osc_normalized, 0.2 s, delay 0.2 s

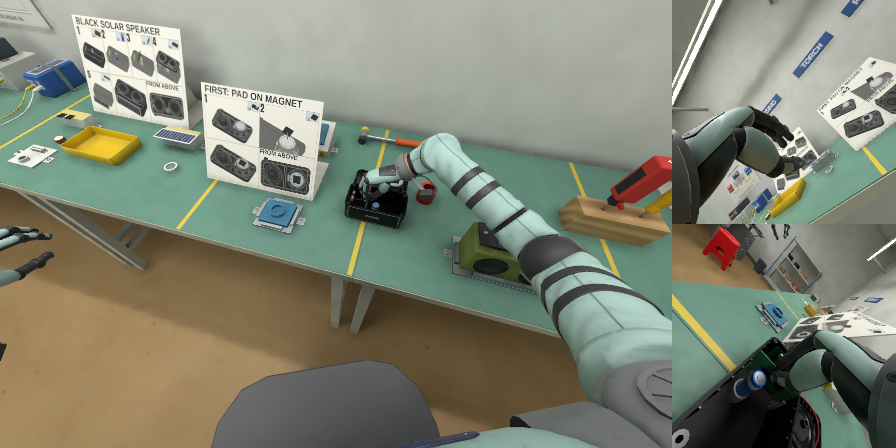R 563 -170 58, 7 20 -98, 28 94 21, 0, tips 14 34 104, 19 42 105, 6 41 105. L 426 452 171, 78 -25 -57, -55 18 -82, 23, tips 13 -21 105, 20 -57 106, 6 -57 106. Base. Head -8 47. Camera 138 -11 553, 57 -10 -81, -15 -99 2

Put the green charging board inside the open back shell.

[-0.001, -0.002, -0.029, 0.000, 0.000, 0.000, 1.00, 0.000, 0.000, 0.000, 0.000, 0.000, 0.000, 0.000, 0.000, 0.000, 0.000, 0.000, 0.000, 0.000, 0.000, 0.000, 0.43, 0.000, 0.000, 0.000, 0.000, 0.000, 0.000, 0.000, 0.000, 0.000, 0.000, 0.000, 0.000, 0.000, 0.000]
